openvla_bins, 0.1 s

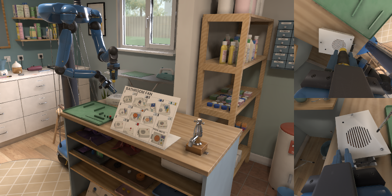R -295 -57 2041, 70 71 -2, -31 28 -91, 14. L -280 -171 1881, -2 95 30, -96 -10 25, 33. Base. Camera 639, 2 -95 -30

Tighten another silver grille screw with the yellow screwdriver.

128 128 128 128 128 128 39 147 128 128 128 115 124 0 128 128 128
